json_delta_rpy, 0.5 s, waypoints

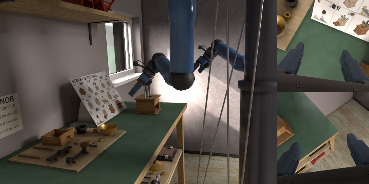R 622 -149 1041, 64 30 -71, 43 -91 0, 94. L 466 320 981, 29 61 -74, 91 -40 2, 74. Base. Camera -799 655 1219, 94 -27 -18, -29 -96 -6

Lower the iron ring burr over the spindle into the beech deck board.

{"right": {"position": {"x": 0.3, "y": 0.3, "z": -0.2}, "rotation": {"roll": -0.1, "pitch": 0.0, "yaw": 0.0}}, "left": {"position": {"x": -30.0, "y": 187.5, "z": -55.6}, "rotation": {"roll": 0.9, "pitch": 1.0, "yaw": 10.7}}}
